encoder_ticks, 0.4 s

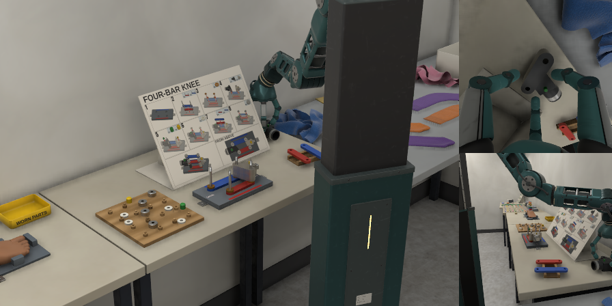R joints 3 30 56 32 -61 124, 592 20 46, 0 0 -100, -73 -68 0, 63, tips 0 -39 153, 34 20 152, -35 20 153. Torso joints 811. Base. Camera -1654 836 1052, 87 -27 -42, -30 -95 -1
2087,2392,2686,2415,1359,3458,63,0,-39,153,34,20,152,-35,20,153,811,0,0,2048

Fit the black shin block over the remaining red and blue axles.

2087,2403,2621,2434,1405,3422,63,0,-39,152,34,20,152,-35,20,153,811,0,0,2048
